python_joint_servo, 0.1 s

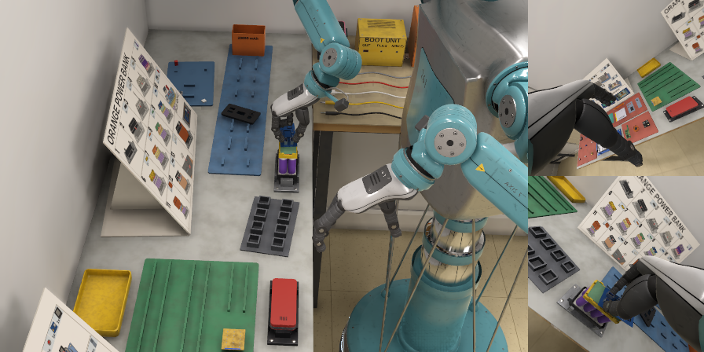R joints 87 36 -110 133 33 -91 113, 393 -131 932, 0 0 -100, 99 -17 0, 8, tips 15 30 124, 16 60 125, 7 45 63. L joints 11 83 27 124 82 -89 31, 394 409 1179, 0 0 -100, -100 0 0, 96, tips 15 12 123, 21 -106 124, 4 -106 125. Torso joints 349. Base. Camera 664 1145 1997, -12 -73 -67, -99 16 1
right.servo_j([1.516, 0.634, -1.916, 2.315, 0.577, -1.591, 1.980])
right.gripper.move(0.008)
right.move_thumb(0.015, 0.030, 0.124)
right.move_index(0.016, 0.060, 0.125)
right.move_middle(0.007, 0.045, 0.063)
left.servo_j([0.188, 1.446, 0.471, 2.166, 1.434, -1.559, 0.535])
left.gripper.move(0.096)
left.move_thumb(0.015, 0.012, 0.123)
left.move_index(0.021, -0.106, 0.124)
left.move_middle(0.004, -0.106, 0.125)
torso.move(0.349)
base.move(0.000, 0.000, 0.000)

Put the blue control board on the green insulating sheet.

right.servo_j([1.535, 0.642, -1.893, 2.332, 0.608, -1.605, 1.969])
right.gripper.move(0.000)
right.move_thumb(0.016, 0.037, 0.122)
right.move_index(0.017, 0.054, 0.123)
right.move_middle(0.007, 0.045, 0.064)
left.servo_j([0.188, 1.447, 0.470, 2.166, 1.434, -1.558, 0.535])
